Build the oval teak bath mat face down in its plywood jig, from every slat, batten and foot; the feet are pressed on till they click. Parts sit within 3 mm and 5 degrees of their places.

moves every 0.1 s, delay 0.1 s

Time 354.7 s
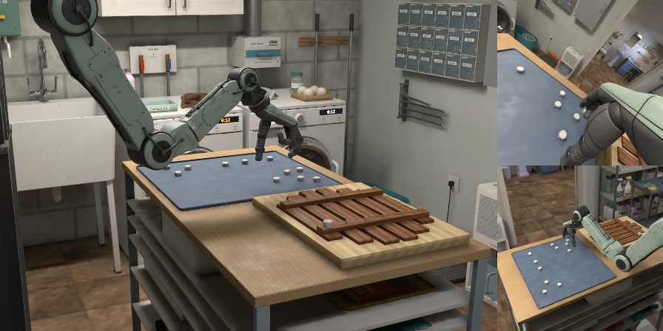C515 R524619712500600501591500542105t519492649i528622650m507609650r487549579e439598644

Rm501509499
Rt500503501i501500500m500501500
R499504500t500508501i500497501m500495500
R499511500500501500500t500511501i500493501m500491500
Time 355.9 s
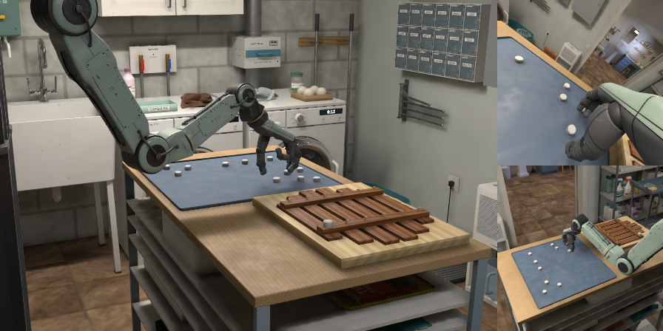C515 R523630712500600500593500538065t520516649i530603650m508597650r487549579e436600642

Rt500508500i500490500m500489500
R500500500t500508500i500490500m500489500
Rt500509500i500489500m500495500
Rt500509500i500489500m500495500
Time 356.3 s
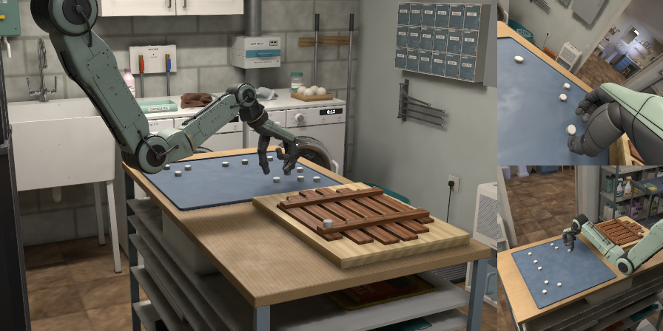C515 R523630712500600500592500538041t520526649i530590650m508583650r487549579e436600642

Rt500503500i500494500m500496500
Rt500504500i500494500
Rt500502499i500498499m500498499
R500502500t500501500i500498500m500499500
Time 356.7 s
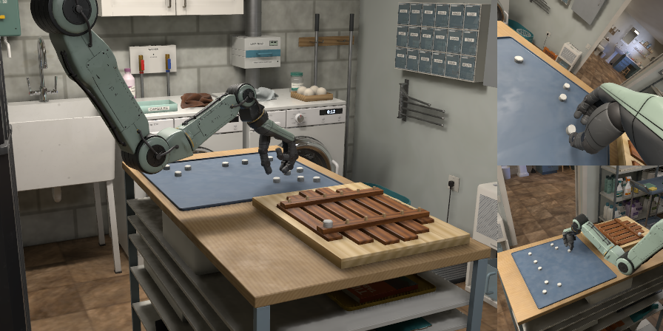C515 R523630712500600500592500538028t520533649i530581650m508579650r487549579e436600642

R501507500t500501500i500498500
R501510500
R501511500
R500511500
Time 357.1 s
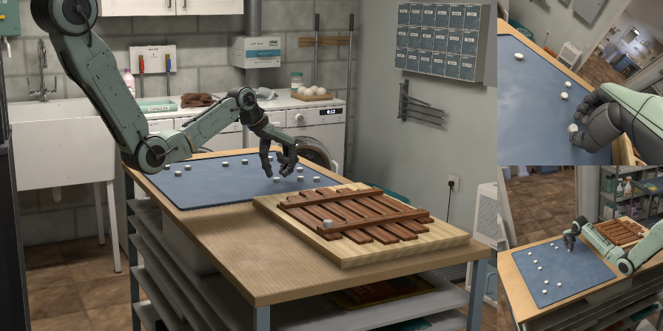C515 R523633712500600500592500538025t520534649i530578650m508578650r487549579e436600642

R500510500
R500508500
R500505500
hold
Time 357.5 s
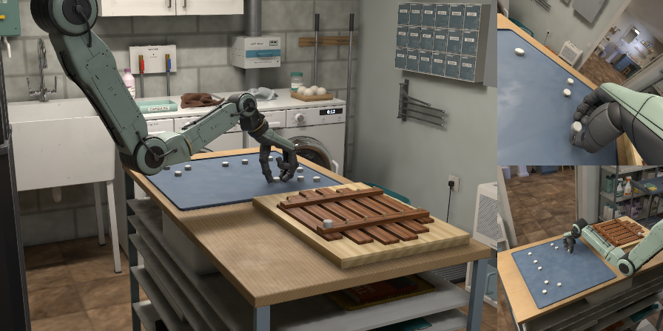C515 R523637713500600500592500538025t520534649i530578650m508578650r487549579e435601641

hold
Ri501499500m500499500
Rt500504500i501496500m500496500
R500501500t500505500i500495500m500495500
Rt500505500i500494500m500495500
R500501500t500505500i500494500m500494500
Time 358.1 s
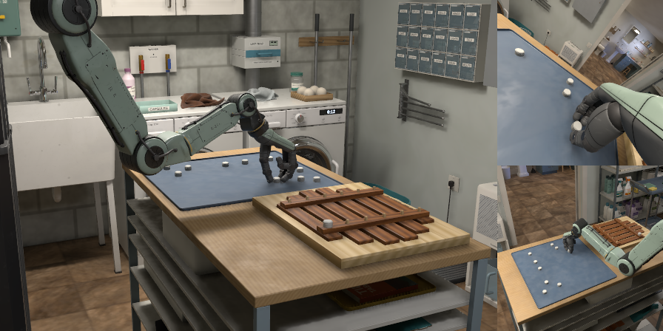C515 R523637713500600500592500538019t520536649i531575650m508575650r487549579e435601641

Rt500501500i500499500m500494500
Rt500503499i499498499m500499499
Rt500507498i499496499m500499498r500500499
Rt500511497i499494498m500497498r500500496
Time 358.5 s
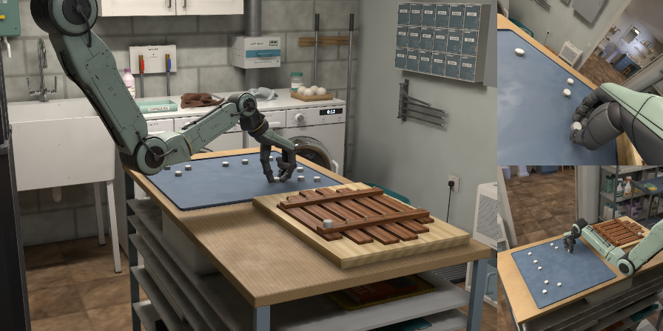C515 R523637713500600500592500538015t520537649i531572650m508571651r487549579e435601641

Rt501512497i499494498m500495498
Rr500500496
R500496500r500500497
R500489500i499494498r500500497
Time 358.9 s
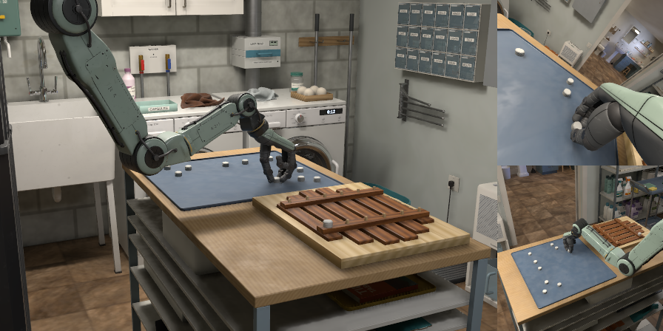C515 R523637713500600500592500538013t520539649i531571650m508571650r487549575e435601641

R500487500r500501497
hold
Rr500501497
hold
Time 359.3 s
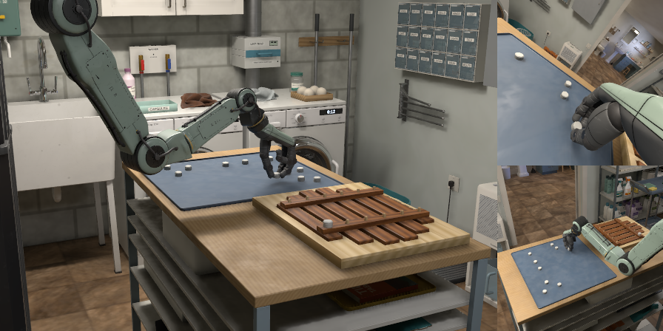C515 R523633712500600500593500538013t520539649i531571650m508571650r487549571e435600641

Rt501511497r500501497
R501493499
R501483497
R504475488r500501499
R508470477
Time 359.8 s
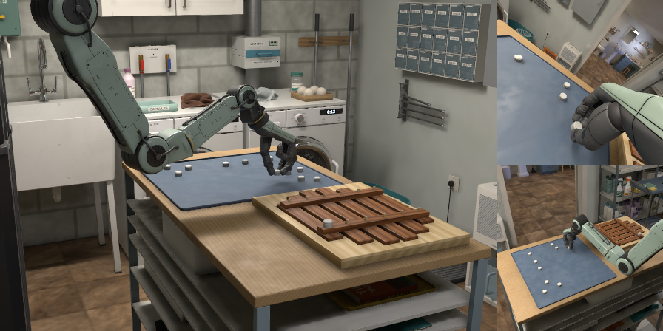C515 R523630712500600500592500538013t520539649i531571650m508571650r487551568e436600642

R511475465
R514484455
R515492451
R516497450
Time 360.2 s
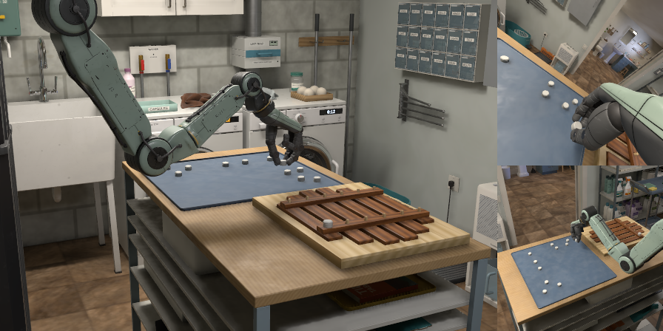C515 R528619697500600501593499538013t520539649i531571650m508571650r487552567e439601637

R516500450
R516501450
R516500450
R516501450
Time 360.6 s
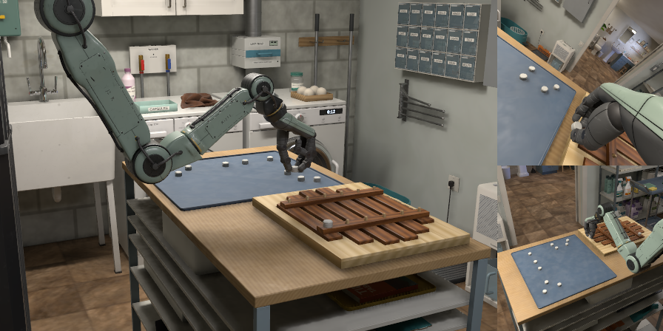C515 R535618675500600501592500538013t520539649i531571650m508571650r487552567e440602628

R516501450
R516500450
R516500450
R516500450
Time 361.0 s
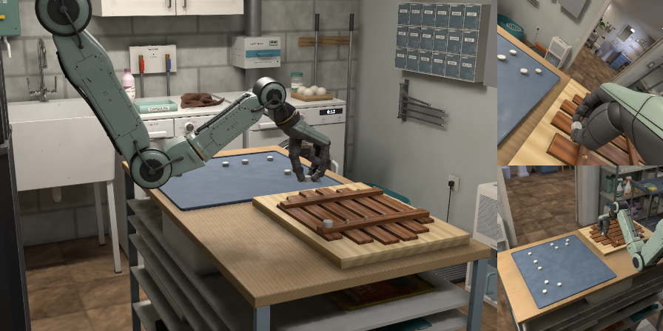C515 R542619652500600501592500538013t520539649i531571650m508571650r487552567e442603619

R516500450
R516500450
R515500450
R515500450
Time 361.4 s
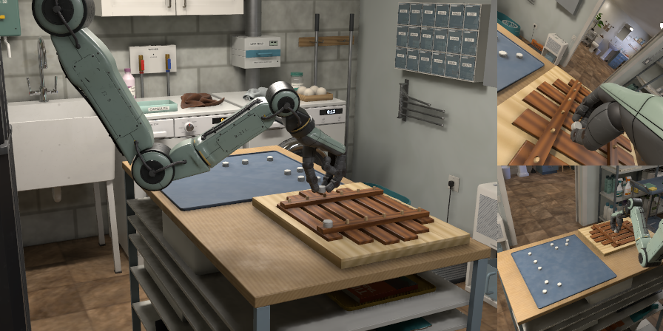C515 R549619629500600501592500538013t520539649i531571650m508571650r487552567e447601611

R516500451
R516500451499501500500
R514502455
R512505463
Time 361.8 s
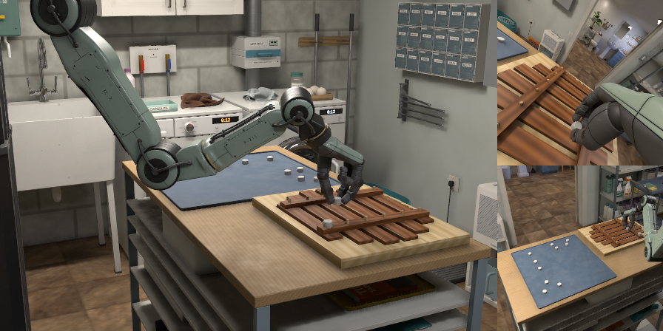C515 R556619607500600501593500538013t520539649i531571650m508571650r487552567e453597602

R508506476
R503507491
R500506499
hold
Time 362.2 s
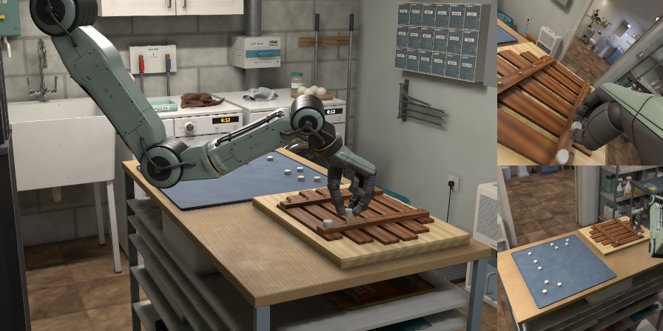C515 R559622595500600501593500537013t520539649i531571650m508571650r487552567e455595597

hold
hold
hold
R500502501
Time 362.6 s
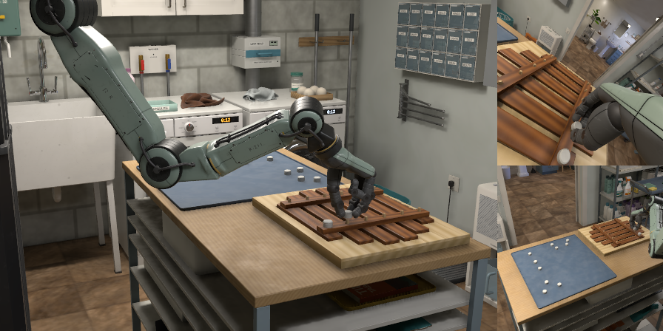C515 R559622595500600500593500537013t520539649i531571650m508571650r487552567e455595597

R500504501
R500505500
R500505500
R500506500
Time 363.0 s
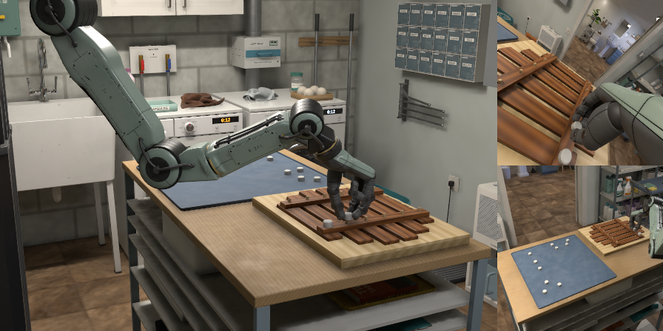C515 R559624596500600500593500537013t520539649i531571650m508571650r487552567e454596597

R500506500
hold
hold
hold
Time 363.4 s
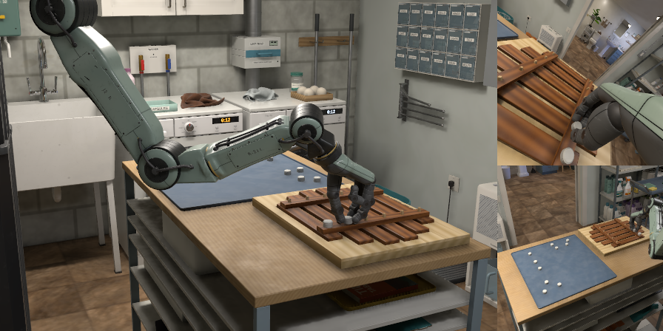C515 R559626596500600500593500537013t520539649i531571650m508571650r487552567e454596598

Rt502509498i499496499m500497499
Rt501503500i500499500m500499500
Rt500499500i500501500m500501500
hold
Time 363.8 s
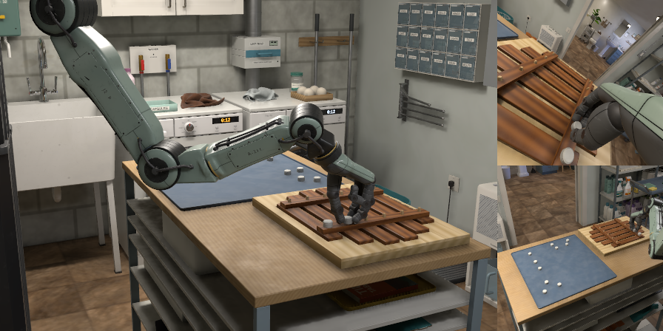C515 R559626596500600500593500537015t520538649i531572650m508571650r487552567e454596598

Rt500499500i500501500m500501500
Rm500501500
Rt500497500i500503500m500503500
Rt500496499i500506499m500507499r500499503
Rm500505500r500499506
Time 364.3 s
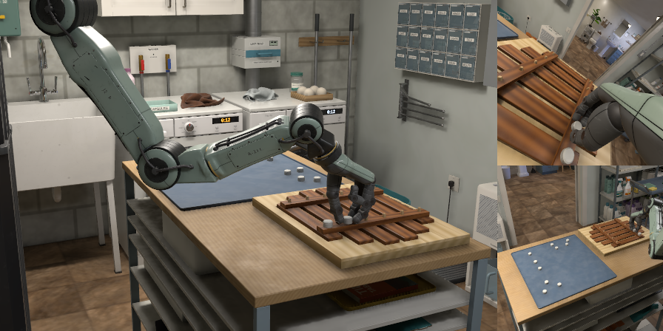C515 R559626596500600500593500537020t520536649i531574650m508574650r487551567e454596598

Rt500499500i500503500r500499507
R500499500r500499507
R500491500r500499506
R502483501r500498505
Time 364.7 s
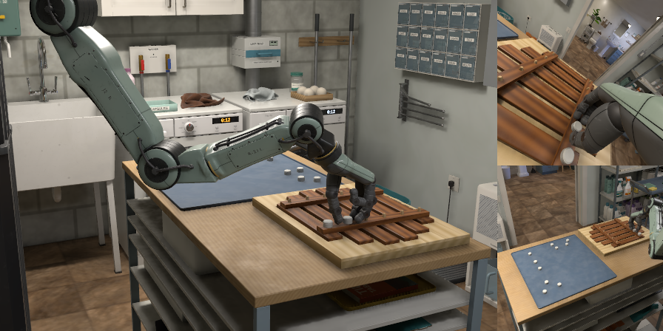C515 R559626596500600500593500537026t520533649i531579650m508578650r487550576e454596598

R512487504
R520496506
R515504505
R506507502
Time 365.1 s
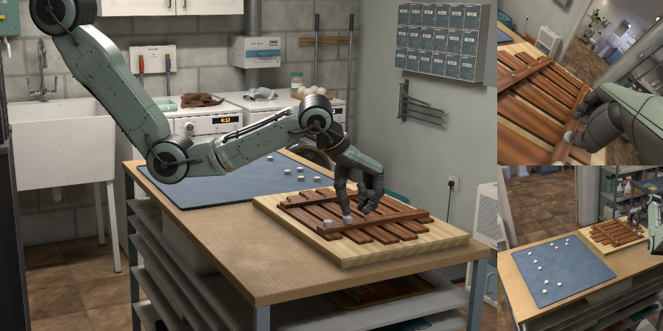C515 R565621597500600500593500537026t520534649i531579650m508578650r487548580e459593598

R500511500
R499516500
R499522500
R500526500t499500500
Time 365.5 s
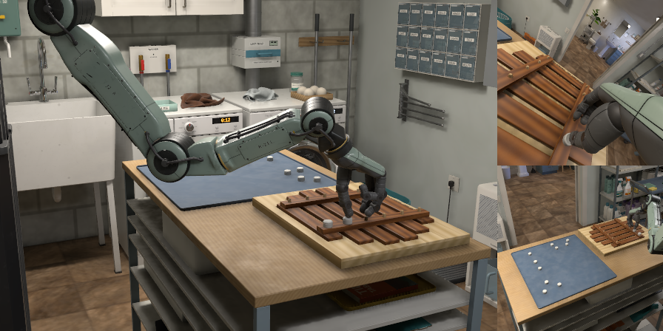C515 R565623597500600500593500537025t520534649i531579650m508578650r487548580e460592598

R500527500
hold
hold
R500516501
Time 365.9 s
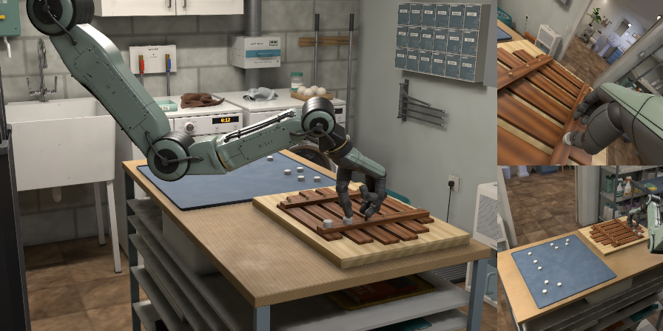C515 R565623597499600500593501537025t520534648i531579650m508578650r487548580e460591598

R499505502t498500501
R495494511
R487485522t499499501
R478485533t501500500
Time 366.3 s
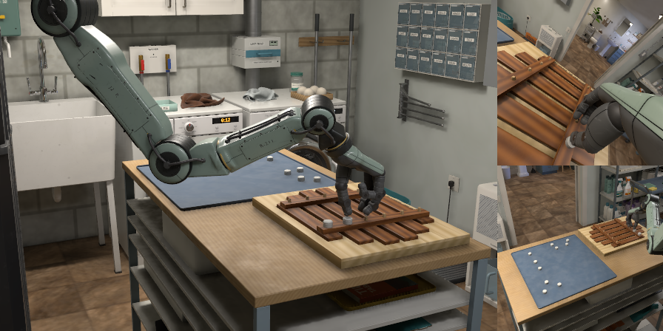C515 R564622601499600500593501537025t518534649i531579650m508578650r487548580e459593599

R472493542500501499500t501500500
R471499545500502500500
R472501544501502500500
R471502543
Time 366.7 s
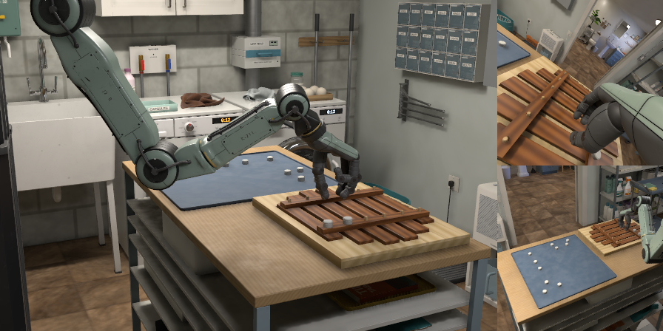C515 R552618619500600500594500535025t519534649i531579650m508578650r487548580e450599606

R469501543500501501500
R468500543500502501500
R468500543
R468501542500501500500
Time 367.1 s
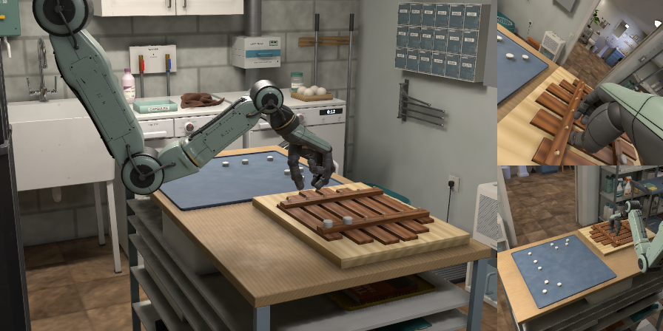C515 R538619639500600500594500533025t519534649i531579650m508578650r487548580e439604614

R468501541500502500500
R467500540
R466500540501501501500
R465500540501501501500
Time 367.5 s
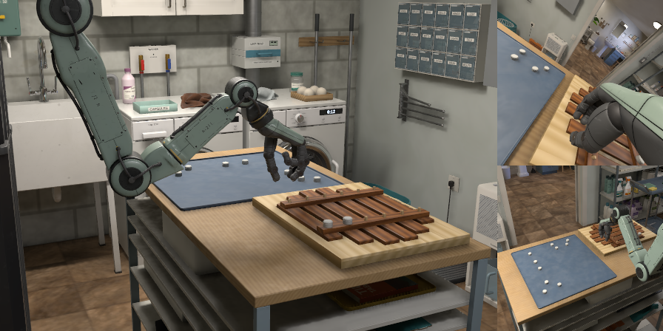C515 R524619657501600500595499531025t519534649i531579650m508578650r487548580e429608619

R465500539500501501500
R464501538500501501500
R463501538501501501500
R463500538501502501500
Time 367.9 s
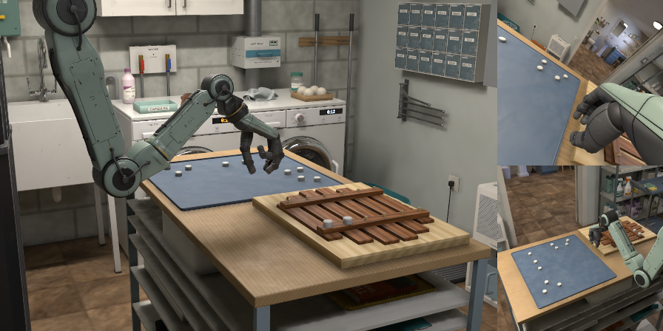C515 R508619675501600500596500529025t519534649i531579650m508578650r487548580e421609623

R463499537
R462500537500501500500
R461501536
R461501535500501501500
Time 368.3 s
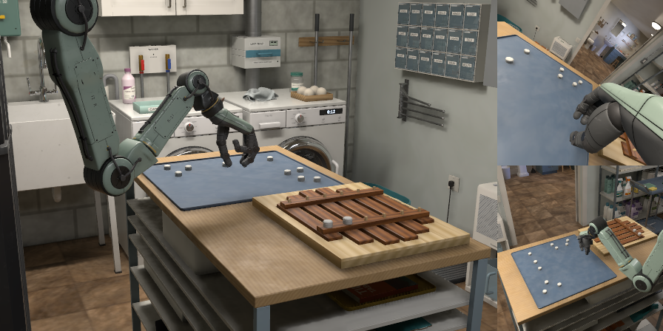C515 R491618692501600500597499526025t519534649i531579650m508578650r487548580e415610626

R461501535500502501500
R461500535
R460500534501501501500
R459500534501501501500
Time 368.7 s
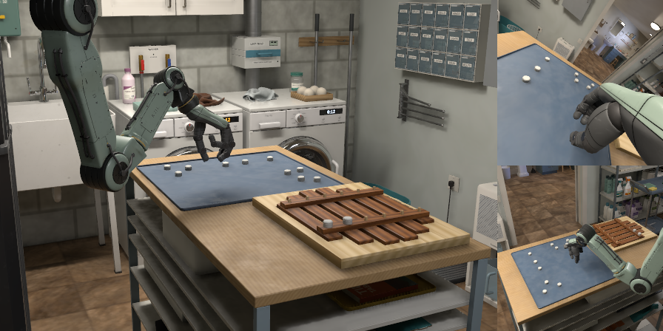C515 R473619708501600500597499524025t519534649i531579650m508578650r487548580e412609632

R459501533500501501500
R459504532500501501500
R460508531500501501500
R467516525
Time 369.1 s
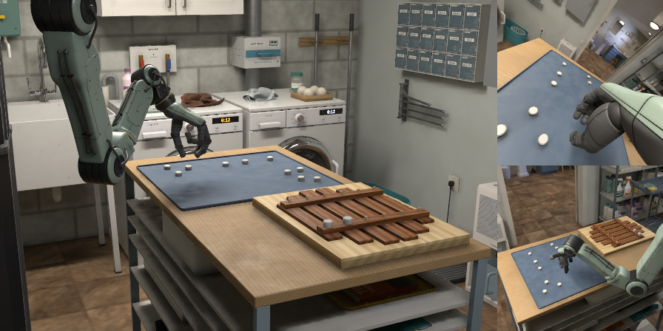C515 R455620722501600500598499522025t519534649i531579650m508578650r487548580e408608639

R476524518
R487522509
R497516502
R501508499
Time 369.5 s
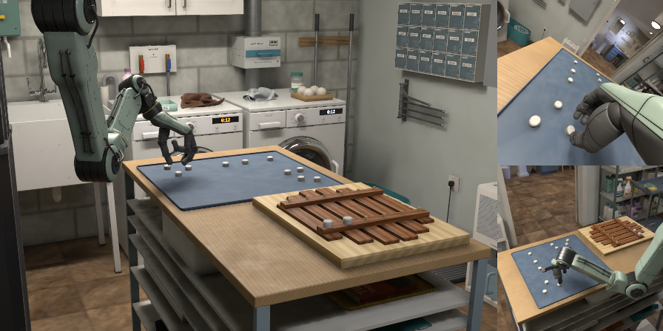C515 R446629729500600499598500521025t519534649i531579650m508578650r487548580e405607642

R501502499
hold
R500500500
R500501500
R501505500
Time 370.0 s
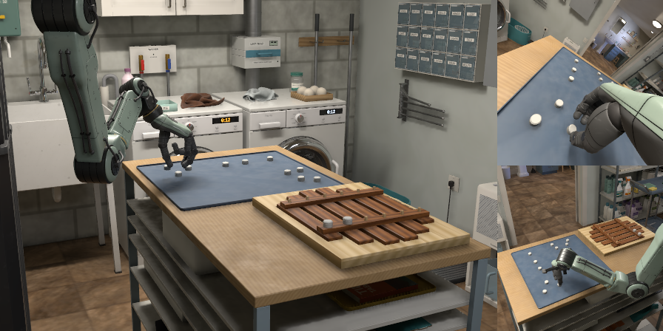C515 R446630729500600500598500521025t519534649i531579650m508578650r487548580e405607641

R502509500
R501511499
R500511500
R500510500
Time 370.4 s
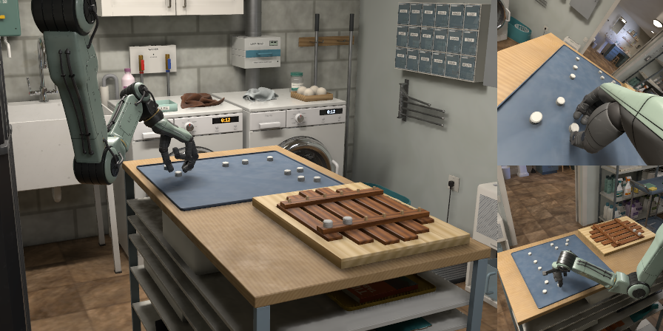C515 R446634729500600500598500521025t519534649i531579650m508578650r487548580e405608639

R500509500
R500506500
hold
hold
Rm500499500
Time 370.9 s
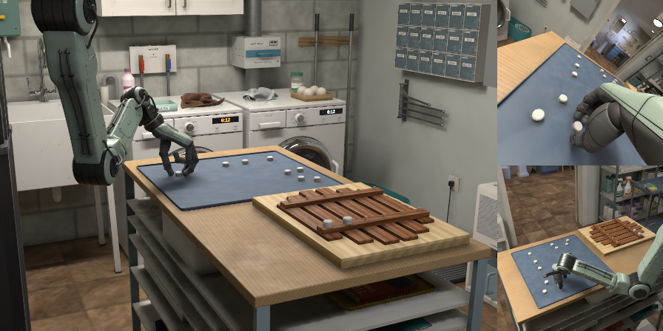C515 R446637729500600500598500521025t519534649i531579650m508578650r487548580e405608638

Rt500504500i499496500m500496500
R500501500t500505500i499495500m500495500
Rt500505500i500495500m500495500
Rt500505500i500495500m500494500
Rt500505500i500495500m500494500
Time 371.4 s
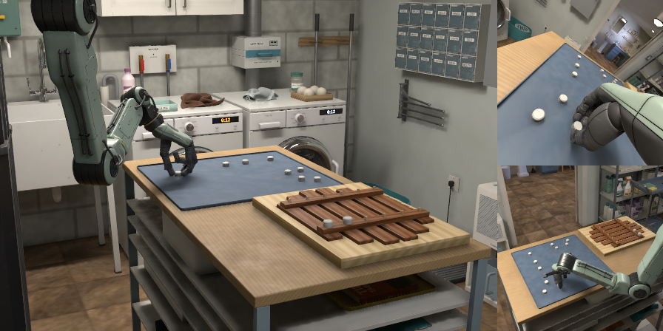C515 R446637729500600500598500521018t519537649i531574650m508574650r487548580e405608638

Rt500501500i500494500m500500499
Rt501505498i500498499m500498498
Rt501509497i499498498m500496498r500501498
Rt501513496i499497498m500494498r500500496
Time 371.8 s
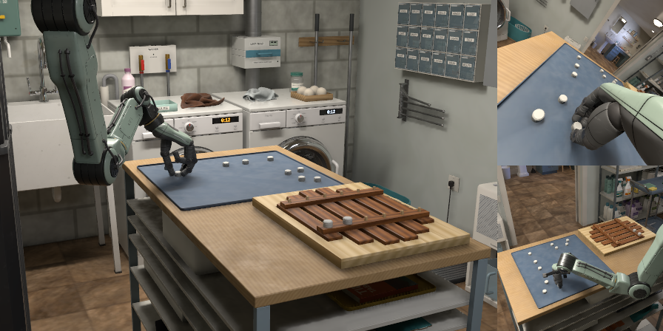C515 R446637729500600500598500521015t519537649i531571651m508572650r487548580e405608638

R500501499
R500494499i499495499r500500496
R500484499r500500497
R506472496r500500497
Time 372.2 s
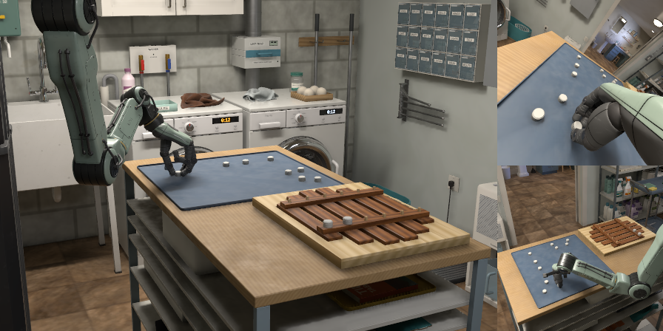C515 R446636729500600500598500521013t519539648i531572650m508572650r487548575e405608638

R515463490r500501497
R526465483
R536475475i499494498r500501497
R542485470
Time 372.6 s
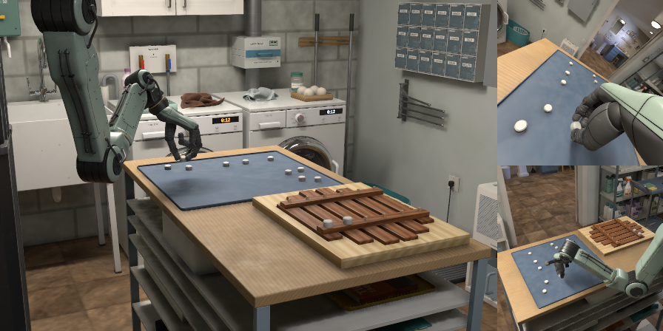C515 R453622725500600500598500522013t519540648i531572650m508571650r487549572e407607641

R543493467r500501497
R543497467
R543498467500501499500
R543499466r500502499
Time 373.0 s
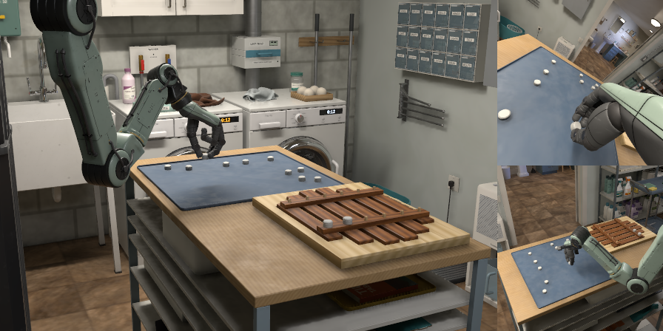C515 R472618710499600500598501522013t519540648i531572650m508571650r487550568e412608635

R542498466
R542498465
R541499465
R541499464
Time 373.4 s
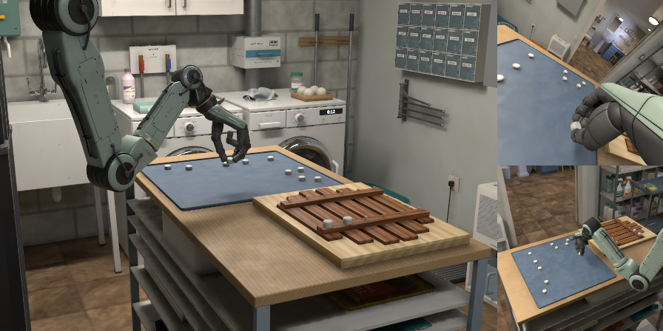C515 R491617695499600500598500521013t519540648i531572650m508571650r487552567e417609630

R541498463
R540498463
R539498463
R538498462
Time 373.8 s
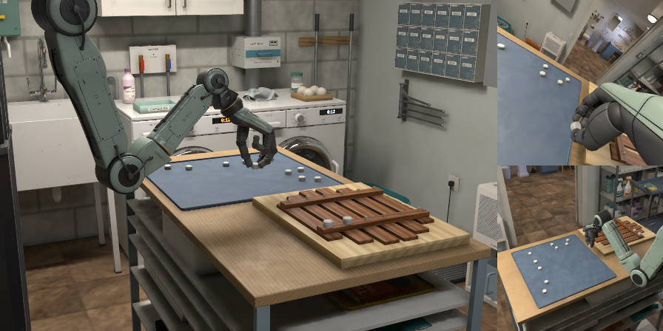C515 R509616678500600500598500521013t519540648i531572650m508571650r487552567e423608626

R538498461
R538498461
R537499460
R536498460
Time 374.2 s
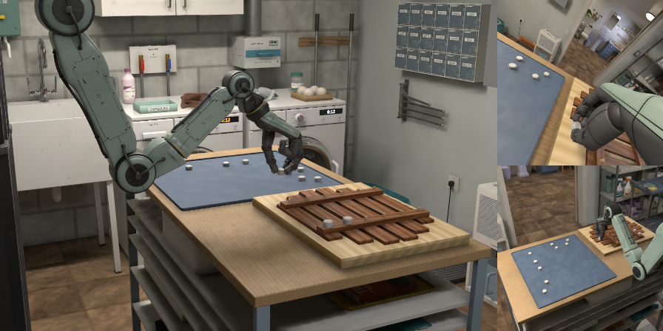C515 R526616661500600500598500521013t519540648i531572650m508571650r487552567e432606623

R535498459t502510498
R535498458
R534498458
R534498458
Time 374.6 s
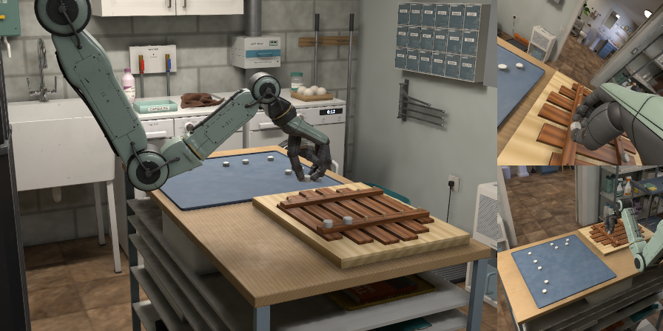C515 R542615642499600500598500521013t520539649i531572650m508571650r487552567e442603617

R533498457
R532498456
R531498456
R530498458
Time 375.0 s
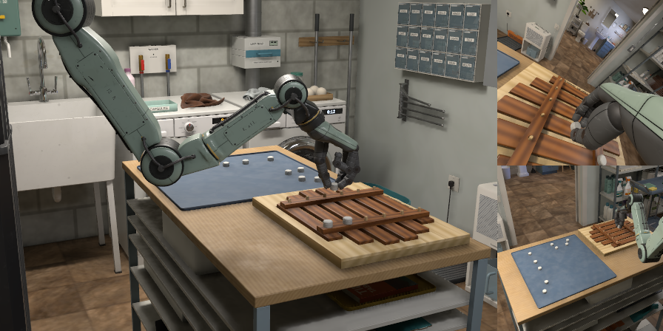C515 R557614622500600500598500521013t520539649i531572650m508571650r487552567e453597610

R528498459
R522499466
R515499476
R508499487
